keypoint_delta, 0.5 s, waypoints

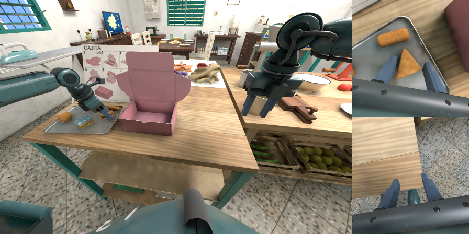R 250 229 296, 0 100 1, 99 0 -13, 45. L -324 349 434, 23 95 22, 70 0 -71, 54. Base. Camera 1191, 0 64 77, 100 0 0

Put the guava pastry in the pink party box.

R500500500 L500501500495499505505499495 B500500500
